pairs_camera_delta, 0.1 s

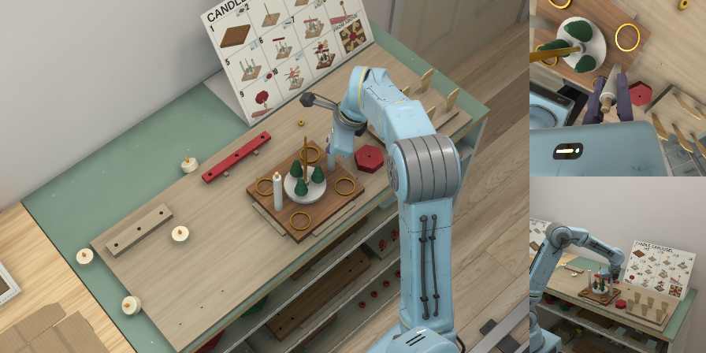R 144 -78 1554, -30 48 83, 13 -84 53, 16. Base. Camera 1400, -5 -54 -84

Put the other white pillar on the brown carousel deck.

grip=+14 | base forward=+0 left=+0 turn_left=+0.0
